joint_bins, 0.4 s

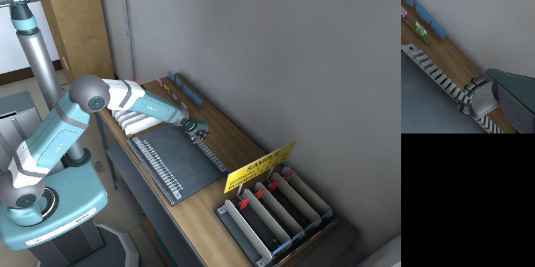R joints -91 41 93 9 -2, 34 648 63, 2 1 -100, -5 100 1, 17, tips 15 28 124, 24 61 125, 6 60 125. Torso joints 589. Base. Camera 678 127 948, -54 45 -72, 58 81 7

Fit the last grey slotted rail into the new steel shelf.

128 129 127 128 128 6 128 128 128 128 128 128 128 128 128 128 128 128 128
